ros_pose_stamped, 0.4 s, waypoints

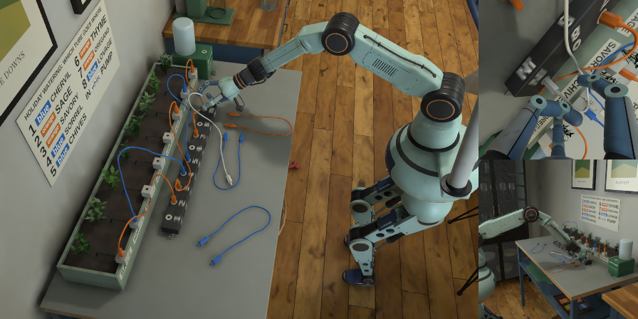R 766 -77 884, 78 27 -57, 52 23 82, 58, tips 0 26 106, 36 21 146, -37 21 146. Base. Camera 417 1136 2072, 11 -63 -77, -98 -18 1
pose: {position: {x: 0.7664, y: -0.0775, z: 0.8836}, orientation: {x: 0.497, y: 0.732, z: 0.374, w: 0.277}}
gripper: {position: 0.0576}
thumb: {thumb_x: 0.0000, thumb_y: 0.0261, thumb_z: 0.1055}
index: {index_x: 0.0362, index_y: 0.0211, index_z: 0.1463}
middle: {middle_x: -0.0368, middle_y: 0.0209, middle_z: 0.1464}
base: {forward: 0.0000, left: 0.0000, turn_left: 0.000}

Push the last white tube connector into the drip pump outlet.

pose: {position: {x: 0.7536, y: -0.0808, z: 0.8953}, orientation: {x: 0.494, y: 0.733, z: 0.376, w: 0.277}}
gripper: {position: 0.0607}
thumb: {thumb_x: 0.0000, thumb_y: 0.0262, thumb_z: 0.1080}
index: {index_x: 0.0389, index_y: 0.0223, index_z: 0.1464}
middle: {middle_x: -0.0382, middle_y: 0.0218, middle_z: 0.1464}
base: {forward: 0.0000, left: -0.0002, turn_left: 0.000}
